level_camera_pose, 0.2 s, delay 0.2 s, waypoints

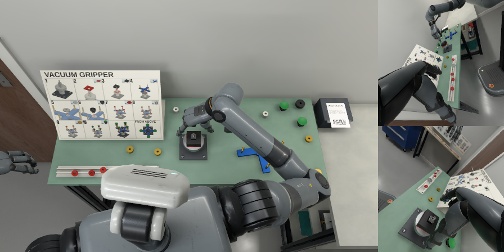R 22 983 477, 1 100 1, -100 1 -1, 69, tips 16 -12 122, 29 104 124, 6 44 75, -13 40 67. L -508 869 266, 0 100 -1, -83 -1 -56, 96, tips 17 13 122, 29 -106 123, 6 -107 125, -18 -107 121. Camera 1141, 0 89 45, 100 0 0
R505746369501600501400501499069t500500500i500500500m500500500r500500500 L373717317500600499417499444096t500500500i500500500m500500500r500500500

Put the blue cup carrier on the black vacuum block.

R527748368500600501403501475050t501511501i499489501m500500499 L373717317500600500417500444096
